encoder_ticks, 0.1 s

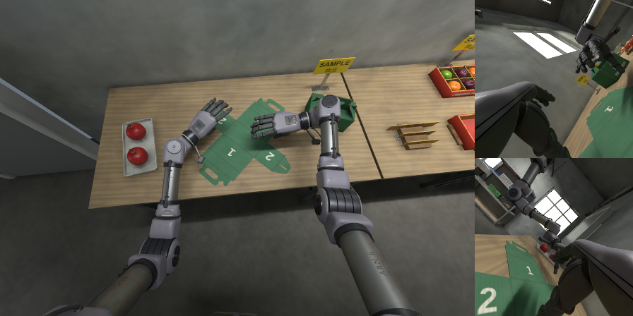R joints 41 4 54 77 -101 -98, 573 -89 85, 4 59 -80, -24 79 57, 96, tips 15 -12 123, 26 105 124, 5 106 125, -16 106 122, -40 102 103. L joints 13 -1 90 73 -40 -82, 633 92 97, 71 -39 -59, -37 51 -78, 96, tips 15 12 123, 26 -105 124, 5 -106 125, -16 -106 122, -40 -102 103. Torso joints 461. Base. Head 3 69. Camera 216 3 748, 36 2 -93, 5 -100 0
2520,2098,2661,2919,904,934,96,15,-12,123,26,105,124,5,106,125,-16,106,122,-40,102,103,2193,2034,3072,2877,1592,1111,96,15,12,123,26,-105,124,5,-106,125,-16,-106,122,-40,-102,103,461,0,0,2048,2081,2830

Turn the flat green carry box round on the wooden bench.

2519,2098,2663,2919,904,936,96,15,-12,123,26,105,124,5,106,125,-16,106,122,-40,102,103,2193,2034,3074,2874,1592,1113,96,15,12,123,26,-105,124,5,-106,125,-16,-106,122,-40,-102,103,457,0,0,2048,2081,2830
